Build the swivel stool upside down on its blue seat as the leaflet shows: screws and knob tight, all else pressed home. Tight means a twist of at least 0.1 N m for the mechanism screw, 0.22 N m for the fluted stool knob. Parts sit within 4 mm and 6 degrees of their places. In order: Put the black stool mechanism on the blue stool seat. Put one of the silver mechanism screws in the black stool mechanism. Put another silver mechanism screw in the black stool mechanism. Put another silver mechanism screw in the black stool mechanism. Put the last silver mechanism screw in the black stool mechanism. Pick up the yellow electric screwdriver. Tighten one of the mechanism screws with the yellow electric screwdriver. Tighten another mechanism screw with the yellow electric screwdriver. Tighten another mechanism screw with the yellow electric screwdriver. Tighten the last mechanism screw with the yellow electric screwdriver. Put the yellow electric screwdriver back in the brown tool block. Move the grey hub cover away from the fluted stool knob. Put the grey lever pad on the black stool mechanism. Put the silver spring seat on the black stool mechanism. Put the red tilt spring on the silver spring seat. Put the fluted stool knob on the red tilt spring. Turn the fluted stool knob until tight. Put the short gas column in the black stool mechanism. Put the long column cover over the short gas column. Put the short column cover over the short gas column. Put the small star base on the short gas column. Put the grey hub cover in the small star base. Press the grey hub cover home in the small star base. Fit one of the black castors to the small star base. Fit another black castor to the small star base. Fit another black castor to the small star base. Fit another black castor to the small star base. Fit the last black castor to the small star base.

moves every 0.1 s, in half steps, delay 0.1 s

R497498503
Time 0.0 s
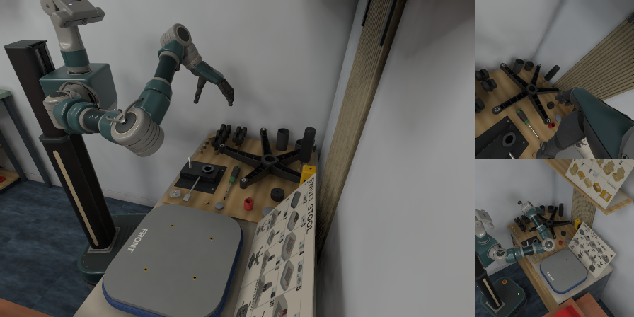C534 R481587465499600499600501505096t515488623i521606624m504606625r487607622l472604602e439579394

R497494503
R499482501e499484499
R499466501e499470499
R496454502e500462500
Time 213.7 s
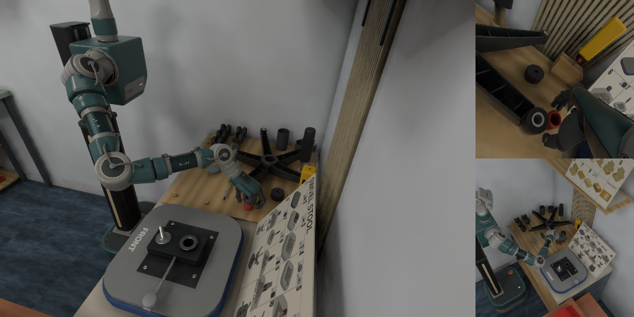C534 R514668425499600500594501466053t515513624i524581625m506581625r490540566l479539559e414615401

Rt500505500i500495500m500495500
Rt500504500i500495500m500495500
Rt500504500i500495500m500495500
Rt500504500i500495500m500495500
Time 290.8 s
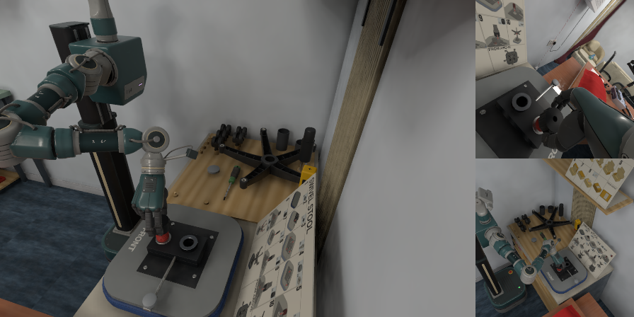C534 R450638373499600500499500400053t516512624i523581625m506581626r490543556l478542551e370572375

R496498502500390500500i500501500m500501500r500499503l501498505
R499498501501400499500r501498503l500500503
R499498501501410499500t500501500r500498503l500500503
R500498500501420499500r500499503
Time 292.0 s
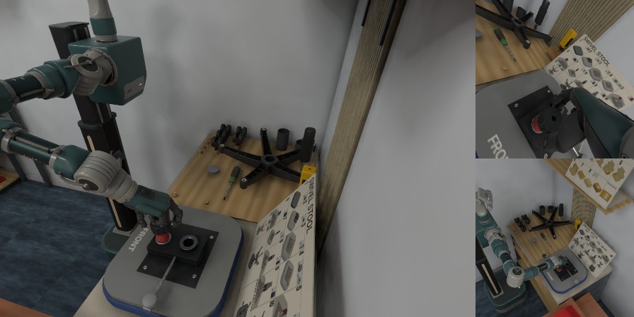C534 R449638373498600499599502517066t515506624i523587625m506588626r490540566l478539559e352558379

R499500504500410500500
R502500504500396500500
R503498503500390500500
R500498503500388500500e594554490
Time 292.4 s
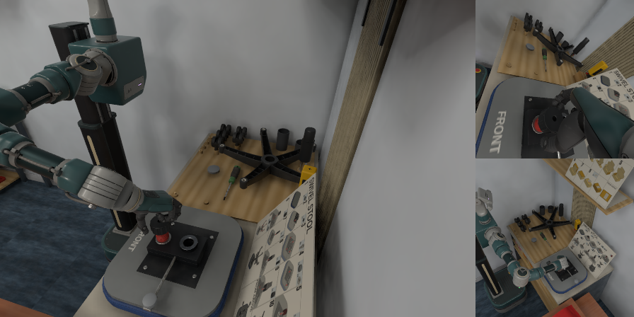C534 R449638373499600500566501575066t515506624i523587625m506588626r490540566l478539559e362566376

R499498504500388500500
R499498504499388501500
R497500503497388503500
R497500503497394503500e577518510
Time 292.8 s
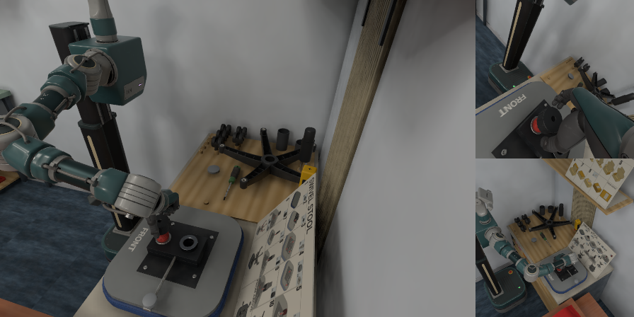C534 R450638373501600501501499600066t515506624i523587625m506588626r490540566l478539559e380576375

R497498503497408503500
R499498501496436502500
R497500500497470500500
R497500500499492501500
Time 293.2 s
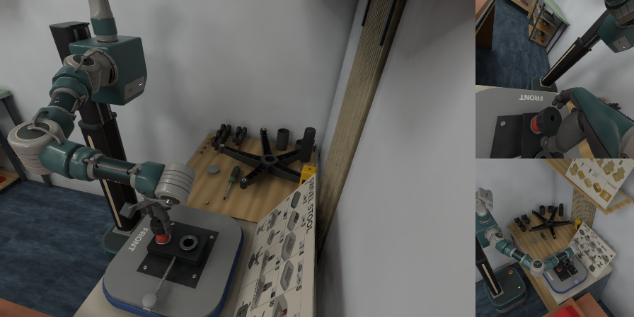C534 R450638374500600501432500573066t515506624i523587625m506588626r490540566l478539559e392578376

hold
hold
Rt500505500i500495500m500495500
hold
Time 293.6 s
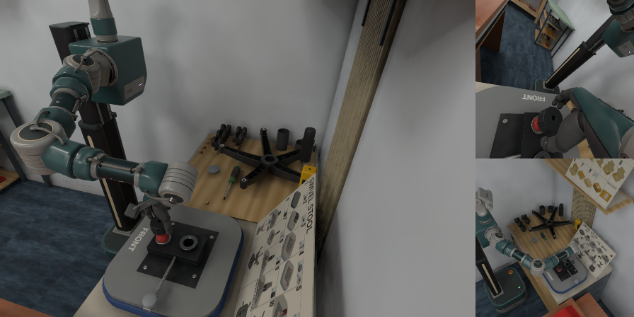C534 R450638373499600500430499571066t515506624i523587625m506588626r490540566l478539559e393579376

Rt500505500i500495500m500495500
Rt500504500i500495500m500495500
Rt500504500i500495500m500495500
Rt500504500i500495500m500494500
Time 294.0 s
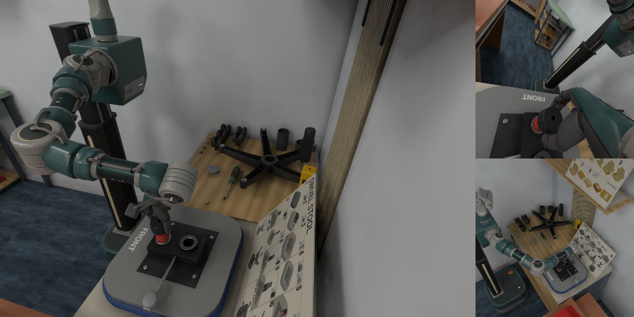C534 R450638373499600500430499571056t515511624i523582625m506583626r490540566l478539559e393579376

Rt500504500i501500500m500494500
Rt499500500i500499500m500499499
Rt500515498i499492499m500493498r500500499l501500499
Rt502530493i498484497m500485495r500500497l501500497
Rt504540487i498479495m500480493
Rm500480493r500500497l501500497
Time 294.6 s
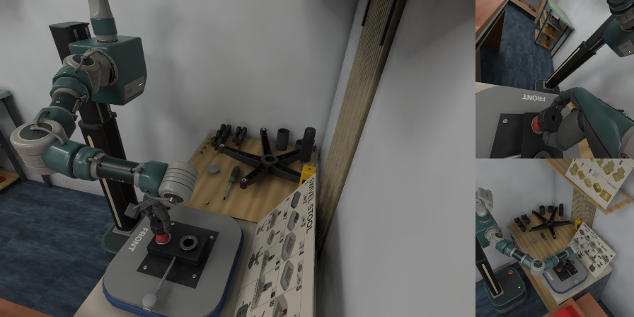C534 R449638373499600500430499571046t515516624i524578625m506578625r490540564l479539558e393579376

R497498503500508500500t504540486i498478495m500478493r500500497l501501498
R497498503500522500500l501501498
R497498503500544500500m499478493r500500497l500500498
R497498503500562500500
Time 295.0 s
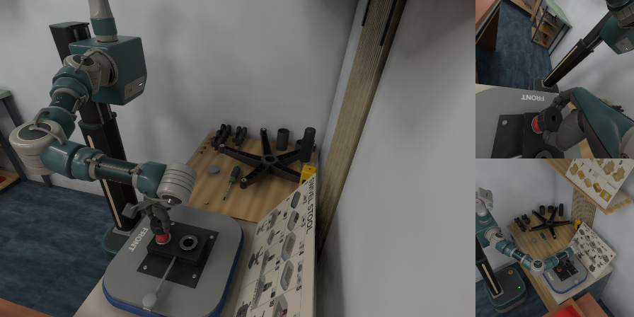C534 R450638373499600500435500576045t515517624i524577625m507577625r490540561l479540555e392579376

R499498501500574500500r500501497l500500498
R499498501500578500500
R497498503499578499500
R497498503499578499500r499501499l500501499
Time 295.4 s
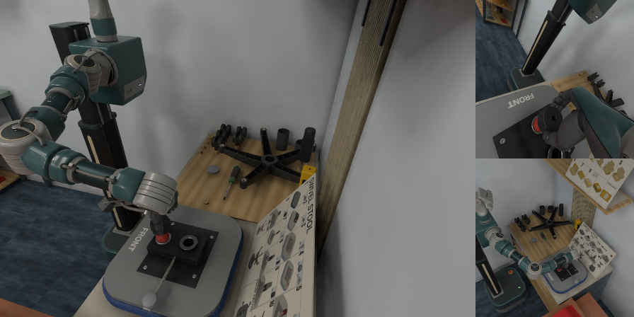C534 R449638373499600500480500598045t515517624i524577625m506577625r490541558l479540553e383577375

R497498503501578499500
R499498501501578499500
R497498503499578499500t504541486r500501499l500501499
R497498503499578499500
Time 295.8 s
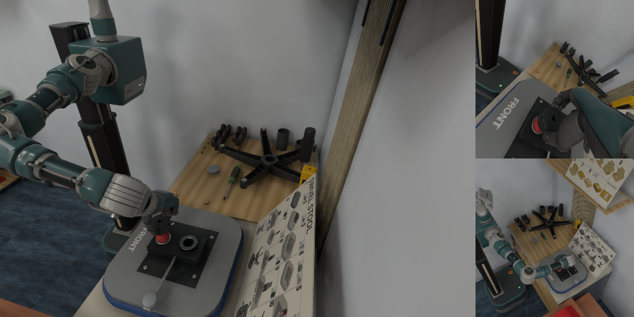C534 R449638373499600500537500593045t515516624i524577625m506576625r490542557l478541552e370572375

R497498503499576499500
R497498503499576499500
R497498503499576499500
R497498503500574500500e464472511
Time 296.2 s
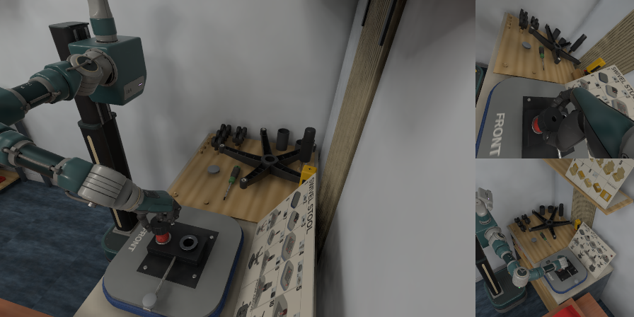C534 R449638373499600499581501558045t515516624i524577625m506577625r490542556l478542551e358563377

R497498503500570500500
R497498503499562499500
R497498503499558499500
R499498504500556500500
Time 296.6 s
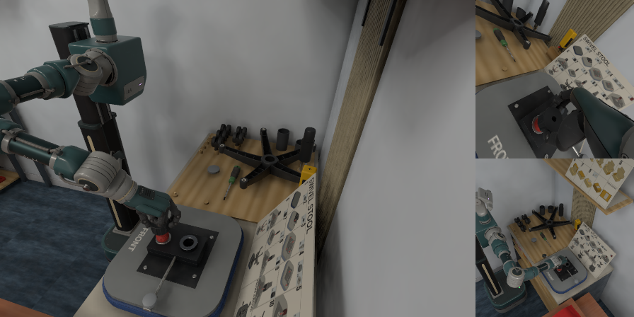C534 R449638373499600500599501516045t515517624i524577625m506577625r490542556l478542551e351557379

R499498504500556500500
R499500504500556500500e499510499
R499500504499562501500
R499498504499570501500
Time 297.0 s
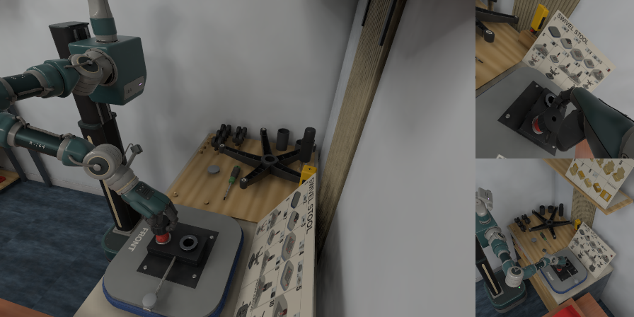C534 R449638373499600501596501471045t515517624i524577625m506577625r490542556l478542551e350556379

R499498504499578499500
R499498504499580499500
R500498503499580501500
R499498501500580503500t508541486r500501499
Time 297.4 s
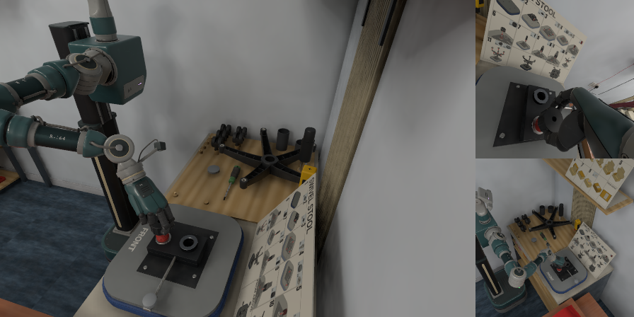C534 R449638373500600500567500426045t513517624i525576625m506577625r490542556l478542551e355561378

R497498503499580501500
R497498503499578501500t512541486
R497498503500564503500
R497498503500472500500t517540486i495479495
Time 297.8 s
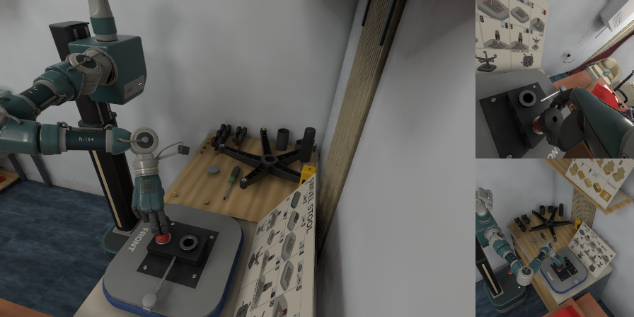C534 R450638373500600500517500401044t507518623i526575625m506577625r490543556l478542551e367570375

hold
Rt517542485
Rt509541486i495477494m500480493
hold
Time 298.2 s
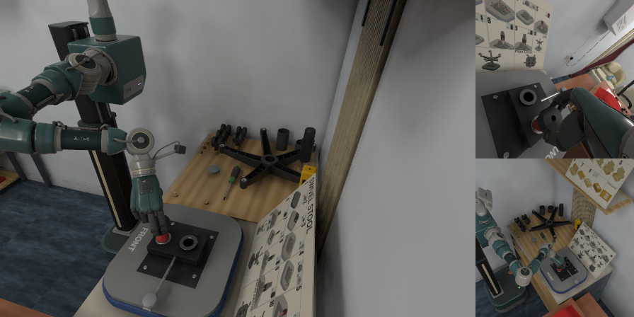C534 R449638373500600500529500404044t516517624i525577625m505576625r490543556l478542551e364568375

R502498504500504500500
R500498503500510500500
R500498503500516500500
R500498503500524500500
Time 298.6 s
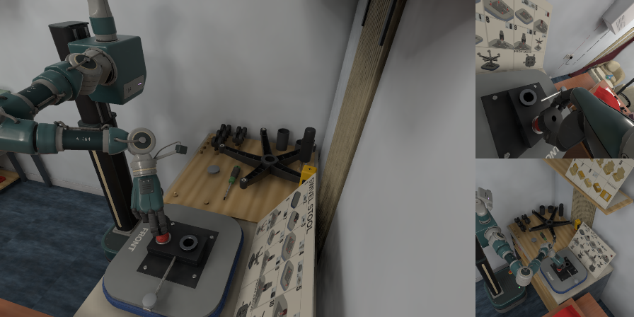C534 R449638373500600500527500404044t514517624i525577625m504576625r490543556l478542551e365568375

R500498503500524500500
R497498503500496500500t515541485m501479493
hold
R497498503
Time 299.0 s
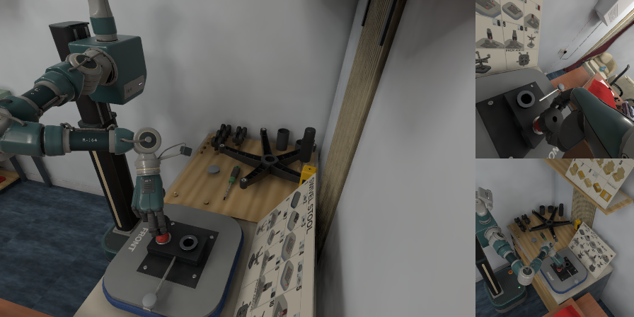C534 R449638373500600500520500402044t511517624i525576625m505576625r490543556l478542551e366569375

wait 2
Rt511532491i497483496m501484495
Rt504511499i498494499m500494499
Rt500499500i500501500m500501500
Rt500499500
Rt501499500i500502500m500501500
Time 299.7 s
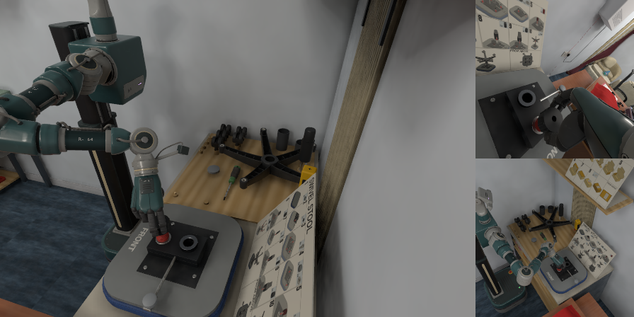C534 R449638373500600500523500403046t513516624i525577625m505577626r490543556l478542551e366569375

Rt501498500i499502500m500502500
Rt501494500i499505500m500505500r500499501l500499501
Rt502490500i499512500m501512500r500499502
Ri499510500r500499505l501498505
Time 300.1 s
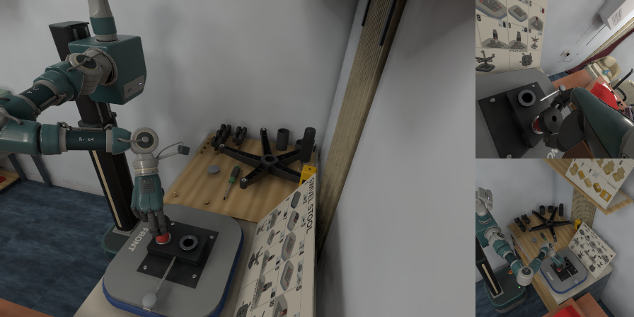C534 R449638373500600500522500402051t513514624i525580625m505580626r490543556l478542551e366569375

Ri499504500m501505500r500499504l501499504
R499496501t501499500m501499500r500499507l501498504
R499478501i500498500l500500504
R499458501r500499504l500500504
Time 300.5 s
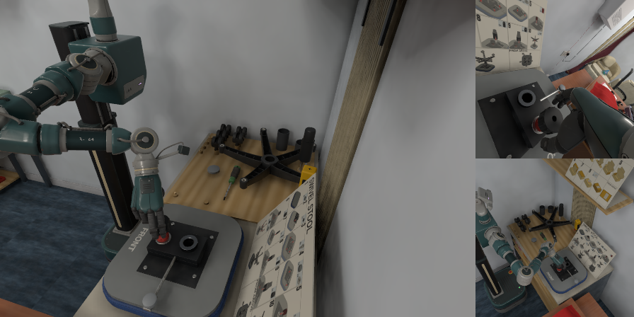C534 R449638373500600500522500402070t515505624i524590625m506590626r490541560l479540555e366569375

R499446504r500500502l500500502
R499450504
R499468501l501500501
R499488501
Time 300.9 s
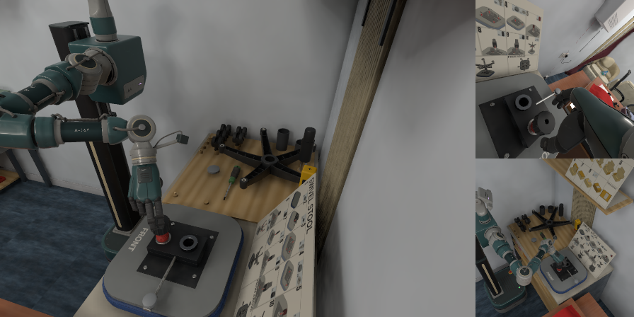C534 R449628374500600500522500402068t515505624i524588625m506588626r490540566l478539559e364567375

hold
hold
B500500503
B501501512
B502503525
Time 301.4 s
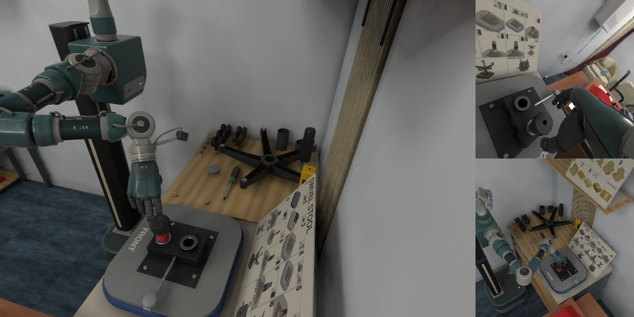C534 R449627373500600500522500402068t515505624i524588625m506588626r490541566l479539560e364566375

B503505538
B504506550
B505507559
B506508567
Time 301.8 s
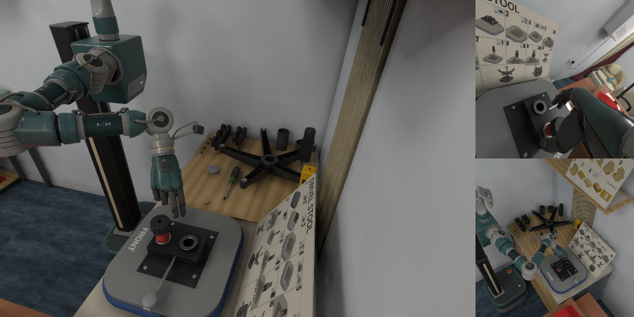C534 R464627383500600500532500405068t515505624i524588625m506588626r490541566l479539560e379567376

B506509573
B506509577
B506509577
B506509576
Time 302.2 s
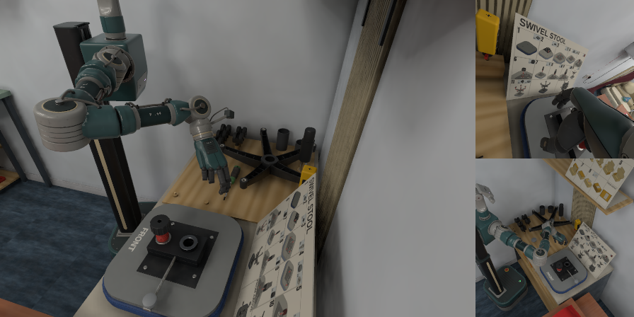C534 R491627408500600500551500414068t515505624i524588625m506588626r490541566l479539560e409567383

B505509572
B505508566
B505507558
B504506548
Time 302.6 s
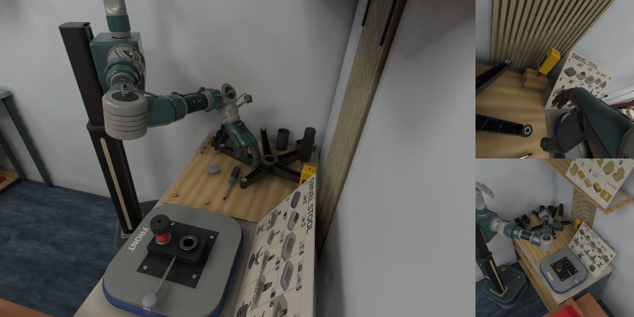C534 R511627438500600500568500427068t515505624i524588625m506588626r490541566l479539560e437567396

B503505537
B502503524
B501501511
hold
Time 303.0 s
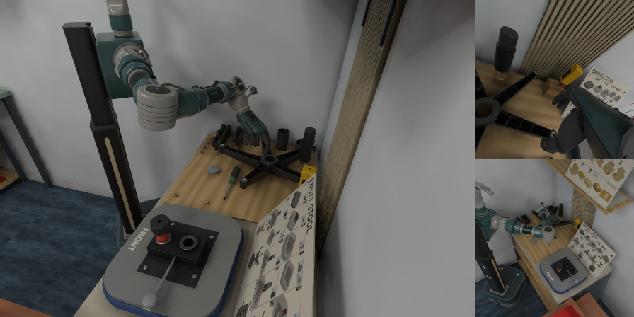C534 R520627456500600500576500435068t515505624i524588625m506588626r490541566l479539560e451566406

hold
R516488509497492500500t500504500i500496500m500496499 B500500500
R539478519497482500500t500510500i499495500m500495499r500500499l500500499
R560470526496474502500t500503500i500498500m500498500r500499500
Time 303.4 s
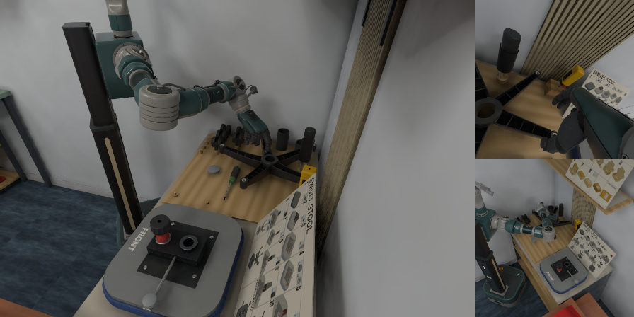C534 R521626456500600499578500437067t515506624i524587625m506587625r490541566l479539560e452567406

R570464530495468503500t500509500i500495500m500496500
R577458534494464500500t500498500i501500500m500500501r500500501
R580456534494464500500l500500501
R583456534494464500500i500502500
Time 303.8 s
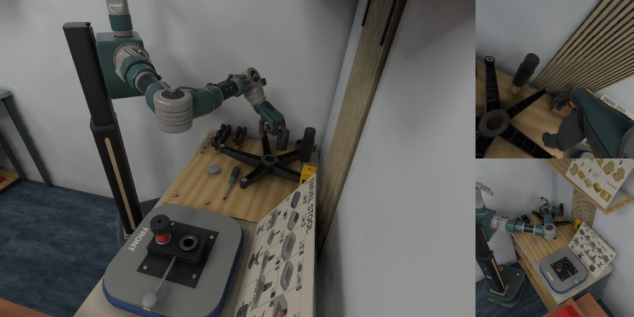C534 R536619462498600495590500456054t515514624i524582625m506583625r490540566l479539559e460571412

R583456534494462500500m500501500
R581456535493462499500
R581456535493464499500e550500550
R580456534493464499500e551492554
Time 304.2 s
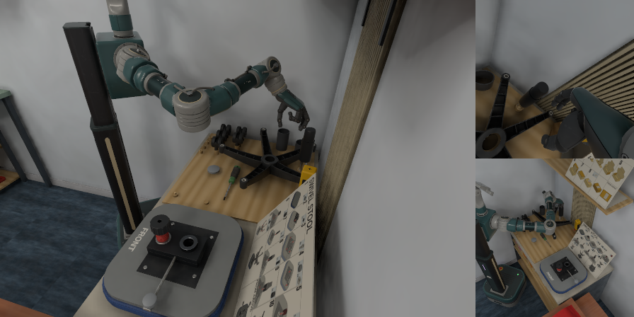C534 R555610469498600491598500482060t515510624i524584625m506585626r490540566l479539560e471575421

R575462533494464500500
R561488525494472500500
R543516517496480499500
R522536509499488499500
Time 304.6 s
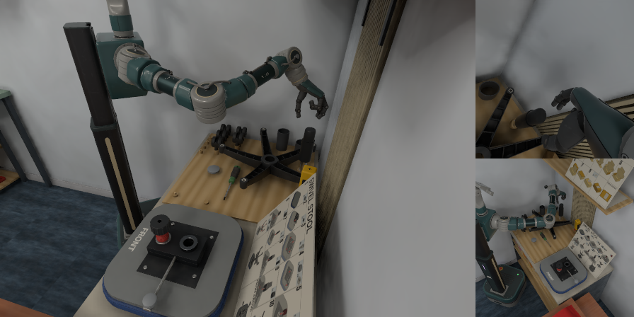C534 R570603475500599487600501505060t515510624i524584625m506585626r490540566l479539560e481573432

R504538504
R497524500
R496508502
R496500502
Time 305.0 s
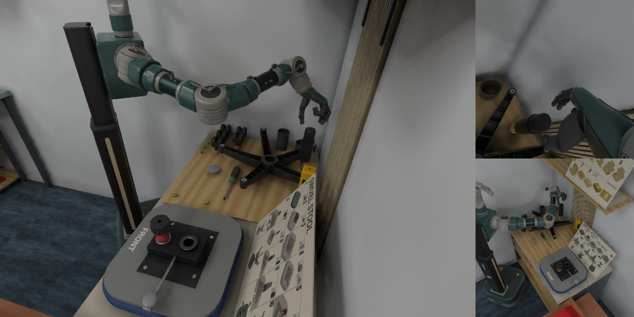C534 R574611477501599485599501512060t515510624i524584625m506585626r490540566l479539560e482576434

hold
hold
R497520497
R498542496499500499500
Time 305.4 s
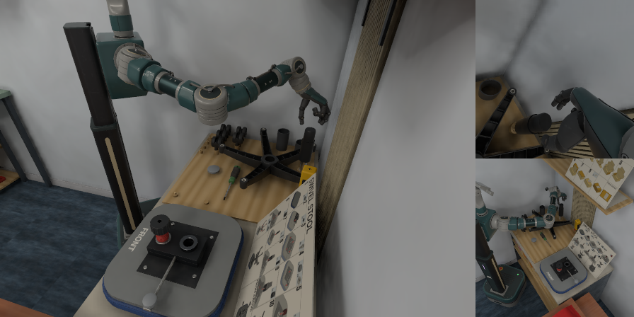C534 R574611477501599486599501512060t515510624i524584625m506585626r490540566l479539560e482576434

R498554496
R499550499
R497542500
R497530503
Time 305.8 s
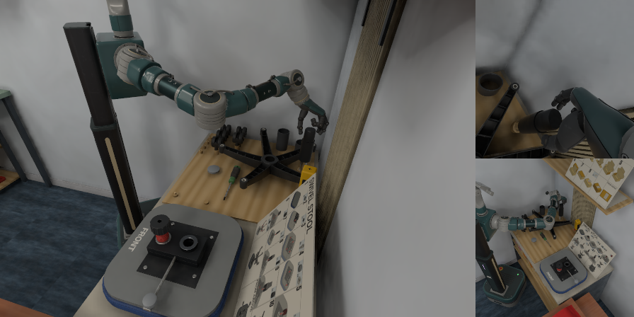C534 R574622476501599485599501512060t515510624i524584625m506585626r490540566l479539560e480579433

R497516503
hold
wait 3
R497496500
hold
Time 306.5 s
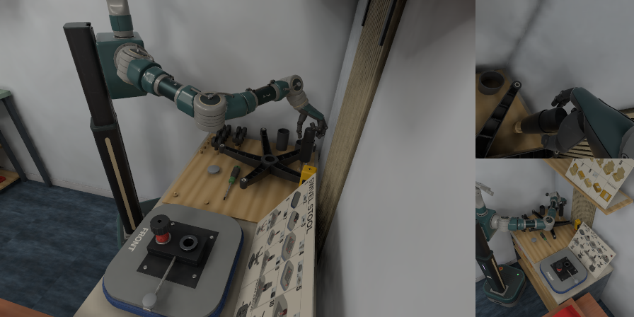C534 R574626476501599485599501512060t515510624i524584625m506585626r490540566l479539560e480581433

R497496500
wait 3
Rt500506500i500495500m500494499
hold
Ri500495500m500495500
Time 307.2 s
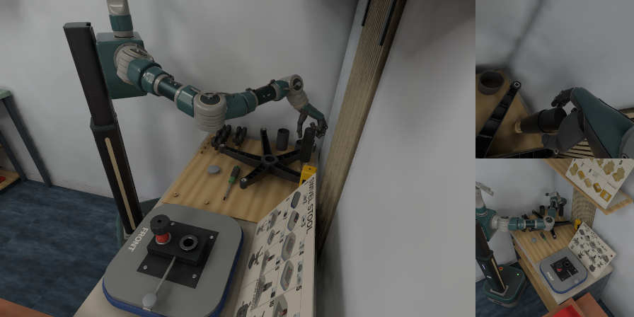C534 R574625476501599485599500512054t515512624i524582625m506582625r490540566l479539560e480581433

Rt500504500i500495500m500495500
Rt500504500i500495500m500495500
Ri500495500m500495500
Rt500504500i500495500m500495500
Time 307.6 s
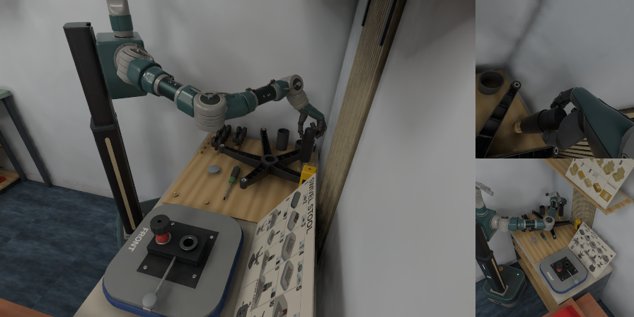C534 R574625476501599485599500512043t515518624i524575625m506575625r490540566l479539560e480581433

Rt500504500i500495500m500495500
Rt500499500i500498500m500495500
Rt501514497i499494498m500494498r500500498l500500499
Rt502530492i498487497m500488496r500500497l500500497
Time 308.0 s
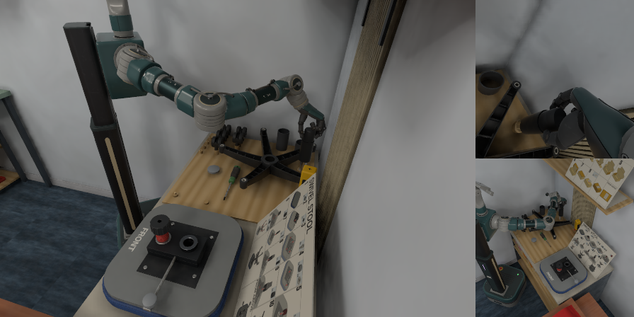C534 R574625476501599485599500512039t515518625i524572626m506571626r490540566l479539560e480581433

Rt504542485i498481495m499483493l501500497
Rt504539486i498481495r500500497
Rt504540485i498478494m499480492r500500497l501501497
Rt504536487i497479494m500482493r500500497
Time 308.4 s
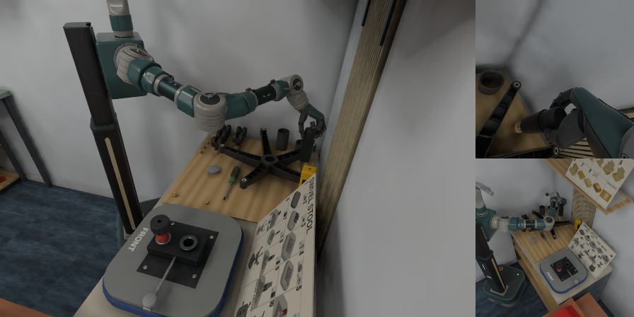C534 R574625476501599485599500512034t515522624i524572625m505571625r490540563l479539557e480581433

Rt502528491i498483496m500486495r500500497l500500498
R497484503r500500497l500500498
R497460503i498484496l500500498
R497428503t503531490i497483495m500485494r500501497l500501498
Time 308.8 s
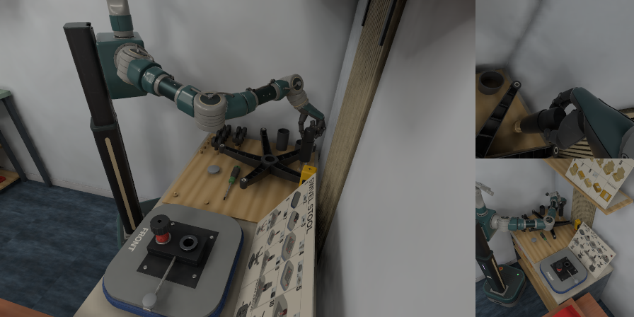C534 R574625476501599485599501512035t515521624i525572625m505570625r490540560l479540554e480581433

R494404500t503534488i497481495m500484494l500501498e509464502
R484396491500502500500t504538486i497478494m500482493
R469406475t504540484i497477493m500481492r499501499l500501499
R454432456500504500500
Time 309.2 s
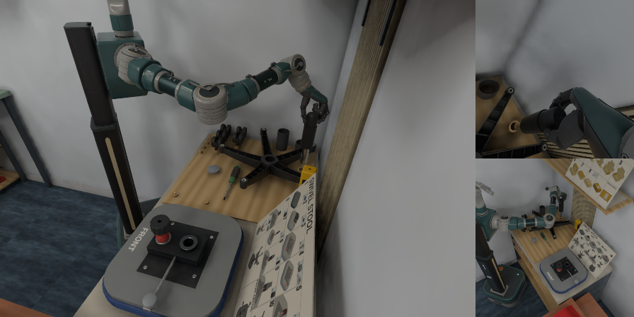C534 R574609475501599485599501512034t515522624i525572626m505570625r491541557l479541551e481575433

R440460441500506500500r499502499
R432476432500506500500
R430482432500504500500
R431482433500506500500
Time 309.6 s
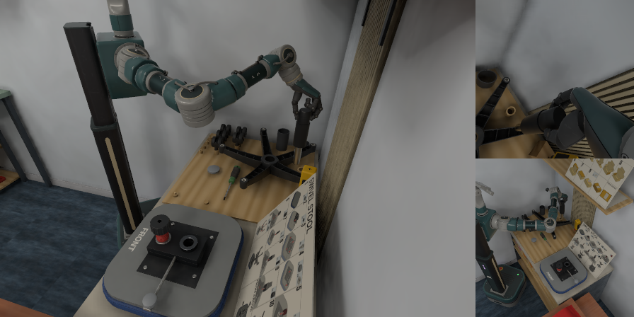C534 R561599461501599485600500508034t515522624i525572626m505570625r490543556l478542551e471571421

R430484435500506500500
R431482433500506500500
R431480433500506500500
R430482432
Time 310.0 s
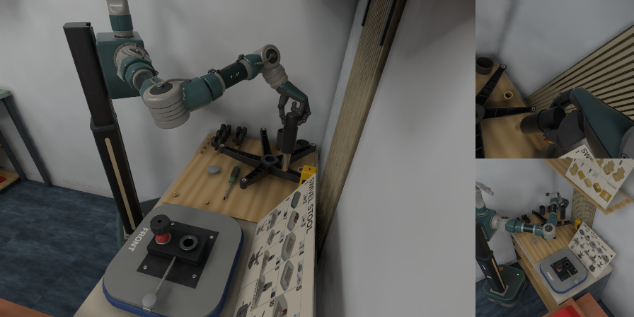C534 R546596447501599485600500504034t515522624i525572626m505570625r490543556l478542551e455566408

R430482432500504503500
R430482432500506503500
R431482433500506500500e412472475
R431482433500506500500e408476480
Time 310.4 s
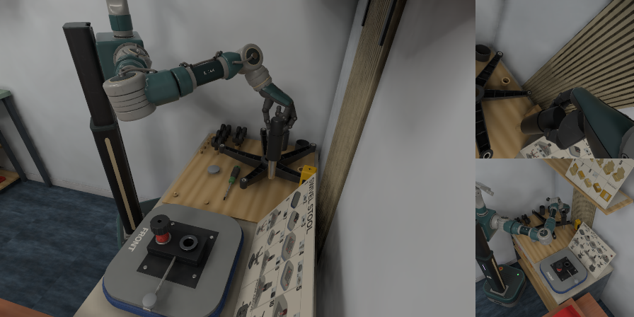C534 R532594432499599485600501500034t515522624i525572626m505570625r490543556l478542551e437557400

R431482433500506500500
R431484433500506500500
R432482432500506500500
R431482433500506500500
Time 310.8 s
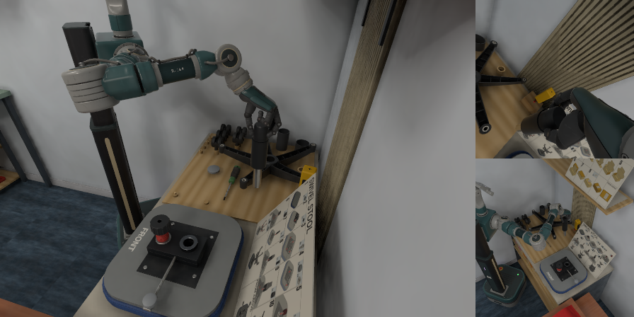C534 R517591417499599485600500496034t515522624i525572626m505570625r490543556l478542551e417551397

R431482433500506500500
R430482432
R431482433500504500500
R431484433499506501500e434510511
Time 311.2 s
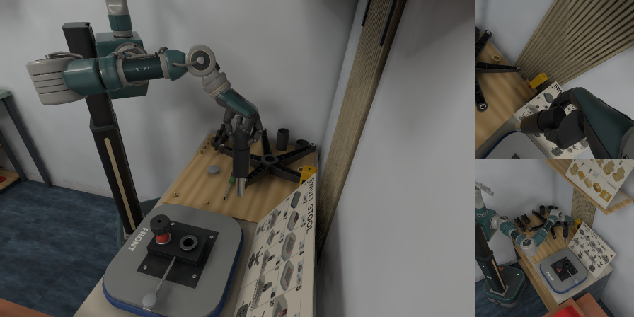C534 R503589402499599485600500492034t515522624i525572626m505570625r490543556l478542551e399548399

R434484433499506501500e441512512
R434484433500506500500
R433482434500506500500
R431482436500506500500
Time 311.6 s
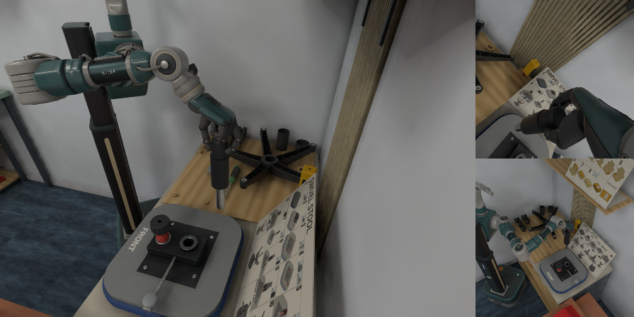C534 R490586389498599485599500488034t515522624i525572626m505570625r490543556l478542551e385550402

R433482434499506501500
R435490434499506501500
R438502437500506500500
R451522453i496476492
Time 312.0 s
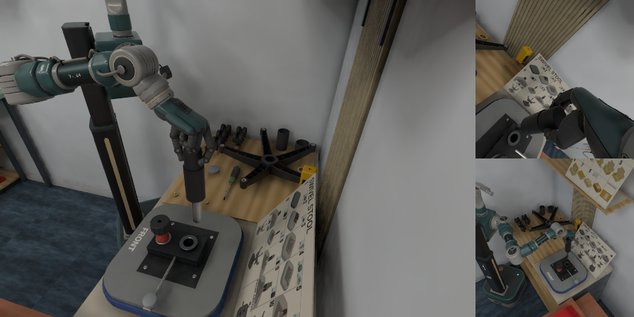C534 R474584373497599485599500483034t515522624i525572626m505570625r490543556l478542551e375552406

R473542476
R493550493
R501542501
R502524504
